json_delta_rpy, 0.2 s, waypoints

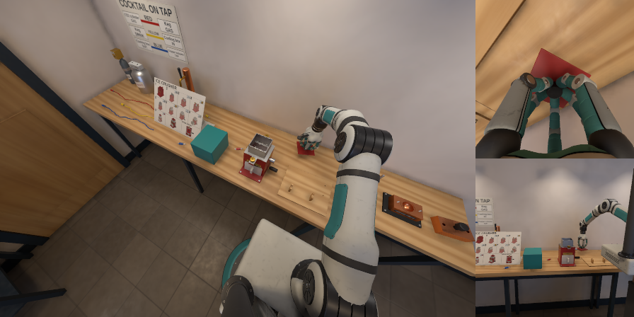R 733 156 78, 1 0 -100, 100 -4 1, 21, tips 0 -18 146, 17 -6 146, 11 15 147, -11 15 147, -18 -6 146. Base. Camera 6 223 840, 48 28 -83, 50 -87 0

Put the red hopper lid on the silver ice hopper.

{"arm": {"position": {"x": -18.7, "y": 18.0, "z": 50.2}, "rotation": {"roll": 0.7, "pitch": -0.1, "yaw": -2.7}, "grip": 0.04, "thumb": {"thumb_x": 0.0, "thumb_y": 13.4, "thumb_z": -6.9}, "index": {"index_x": -18.0, "index_y": 5.7, "index_z": -11.1}, "middle": {"middle_x": -11.1, "middle_y": -15.1, "middle_z": -10.2}, "ring": {"ring_x": 11.7, "ring_y": -16.4, "ring_z": -11.4}, "little": {"little_x": 16.7, "little_y": 5.7, "little_z": -9.7}}}
